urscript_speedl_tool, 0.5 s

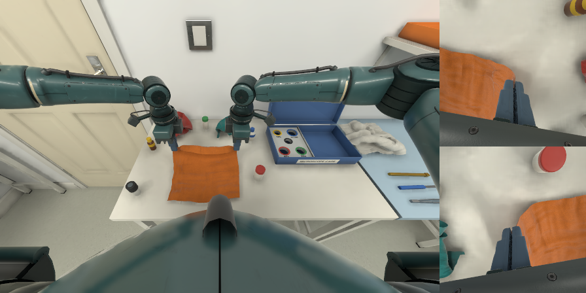R 60 394 356, -2 100 -1, 0 -1 -100, 2. L -162 394 354, 0 100 0, 0 0 100, 2. Base. Head 0 48. Camera 489, 0 74 67, 100 0 0

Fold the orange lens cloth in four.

speedl(in_tool([0.000, 0.013, 0.001, 0.00, 0.00, -0.02]), a=5) # right
rq_move(255) # right
speedl(in_tool([0.000, -0.018, 0.001, 0.00, 0.00, -0.02]), a=5) # left
rq_move(255) # left
set_base([0.000, 0.000, 0.000])
set_head([0.00, 0.00])
